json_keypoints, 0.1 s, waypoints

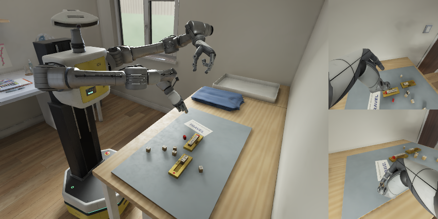R 600 251 63, 47 34 -81, 59 -81 0, 5, tips 16 35 134, 17 64 135, 7 47 72, -11 45 63. L 692 114 375, -8 -58 -81, -99 13 0, 26, tips 14 -21 134, 16 -80 136, 7 -47 80, -11 -43 71. Base. Camera 863 -708 622, -34 80 -50, 91 41 2
{"right": {"points": [544.3, 209.3, 160.3, 593.0, 260.6, 62.6, 607.7, 240.7, 62.6], "thumb": [16.0, 34.9, 133.8], "index": [16.9, 64.2, 135.1], "middle": [7.3, 47.5, 71.6], "ring": [-10.7, 44.8, 63.4]}, "left": {"points": [701.8, 183.5, 472.3, 669.6, 117.1, 374.8, 715.3, 111.1, 374.8], "thumb": [13.8, -21.2, 133.9], "index": [16.2, -80.2, 135.6], "middle": [7.0, -46.8, 80.0], "ring": [-10.7, -43.3, 71.2]}, "base": [0.0, 0.0, 0.000]}

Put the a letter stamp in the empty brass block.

{"right": {"points": [552.8, 174.8, 180.4, 603.5, 223.0, 82.4, 615.0, 206.7, 82.4], "thumb": [16.8, 45.3, 131.1], "index": [18.6, 54.6, 132.2], "middle": [7.3, 47.5, 68.9], "ring": [-10.7, 45.5, 61.3]}, "left": {"points": [702.4, 183.0, 472.0, 670.0, 116.8, 374.6, 715.6, 110.4, 374.7], "thumb": [13.7, -21.9, 133.9], "index": [16.1, -79.4, 135.2], "middle": [6.9, -46.8, 80.1], "ring": [-10.6, -43.3, 71.3]}, "base": [-0.2, -0.9, 0.000]}
